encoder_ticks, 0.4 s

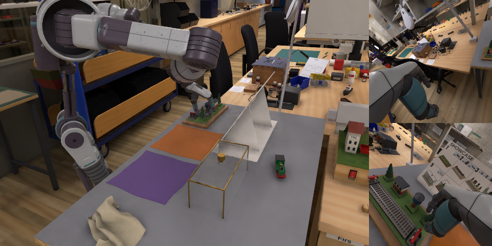R joints 90 45 -115 123 36 -88 125, 548 -185 919, 0 0 -100, 81 -59 0, 26, tips 21 35 154, 34 81 154, 9 81 155. L joints 77 88 -74 130 60 -61 49, 522 403 1128, 0 0 -100, -100 0 0, 35, tips 21 -20 153, 21 -96 155, 9 -54 93. Torso joints 568. Base. Camera -97 -1350 1506, 38 82 -44, 90 -44 -3
3067,2565,739,3443,2463,1043,3476,26,21,35,154,34,81,154,9,81,155,2921,3052,1207,3525,2728,1353,2609,35,21,-20,153,21,-96,155,9,-54,93,568,0,0,2048

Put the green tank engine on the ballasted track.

3103,2581,764,3476,2509,1017,3453,28,21,34,154,34,82,154,9,82,155,2919,3051,1205,3523,2727,1354,2609,35,21,-20,153,22,-96,155,9,-55,92,569,0,0,2048
